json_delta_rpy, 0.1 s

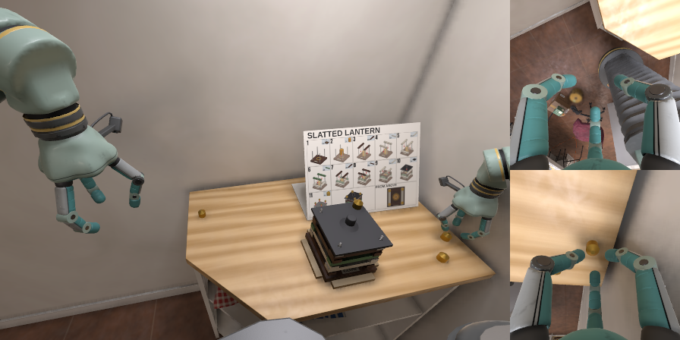R 283 -753 57, -3 -6 -100, -51 -86 7, 35, tips 0 -26 146, 22 13 146, -22 13 147. L 451 108 316, 0 0 -100, 0 -100 0, 63, tips 0 40 147, 35 -20 147, -35 -20 147. Base. Camera 106 -35 606, 74 -29 -61, -36 -93 0

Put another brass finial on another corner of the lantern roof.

{}
